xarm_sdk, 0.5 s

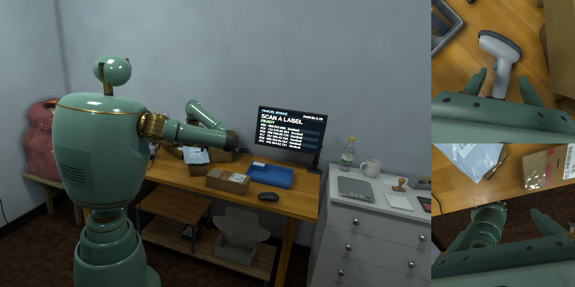R 367 -267 229, 0 1 -100, 0 -100 -1, 110. L 597 128 64, 30 40 -87, 56 -81 -18, 66. Base. Camera -849 -840 786, 87 32 -37, 36 -93 6
right.set_servo_cartesian([366.5, -266.9, 228.7, -179.7, -0.1, 0.1])
right.set_gripper_position(850)
left.set_servo_cartesian([596.9, 128.0, 63.8, -168.6, -27.8, 29.5])
left.set_gripper_position(510)
base.move(0.0, 0.0, 0.0)

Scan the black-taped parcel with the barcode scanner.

left.set_servo_cartesian([612.1, 145.5, 24.6, -168.8, -27.5, 28.9])
left.set_gripper_position(479)
base.move(0.0, -0.1, 0.0)
